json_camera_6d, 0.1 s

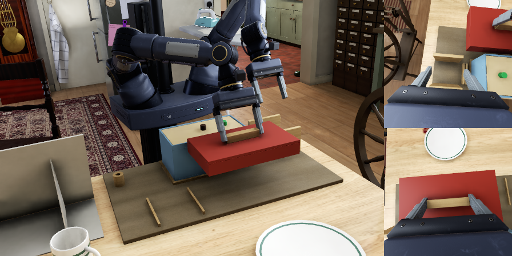R 138 15 1054, 22 97 -7, -94 19 -30, 100. L 262 -101 1259, 25 96 -13, -94 20 -29, 80. Camera 1364, -7 -92 -39
{"right": {"position": [0.138, 0.015, 1.054], "rotation": [0.277, -0.133, -0.952, -0.936, 0.188, -0.299], "gripper": 0.100}, "left": {"position": [0.262, -0.101, 1.259], "rotation": [0.252, -0.196, -0.948, -0.936, 0.201, -0.290], "gripper": 0.080}}

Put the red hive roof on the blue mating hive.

{"right": {"position": [0.118, -0.038, 1.054], "rotation": [0.277, -0.135, -0.951, -0.936, 0.188, -0.299], "gripper": 0.091}, "left": {"position": [0.262, -0.100, 1.259], "rotation": [0.252, -0.196, -0.948, -0.936, 0.201, -0.290], "gripper": 0.080}}
